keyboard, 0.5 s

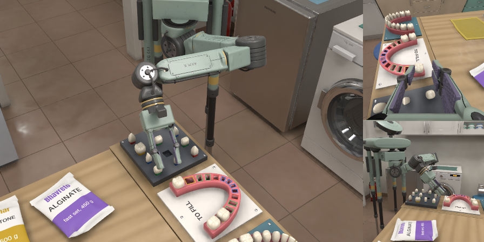R -30 846 791, 28 66 -70, -93 0 -37, 40. Base. Camera 933, 1 66 75, 100 -1 0

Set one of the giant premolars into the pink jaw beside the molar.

> a32 f41 w30 q11
